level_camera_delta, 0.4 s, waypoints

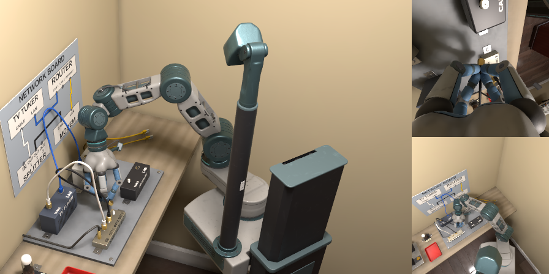R -233 1230 1271, 15 93 -33, 18 -35 -92, 7, tips 0 -14 158, 14 0 157, 0 13 156, -13 0 156. Base. Camera 1312, 4 61 79, 100 -7 0

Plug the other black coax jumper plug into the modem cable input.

R522450526475494534493t500500500i500500500m500486492r514500492 B500500500
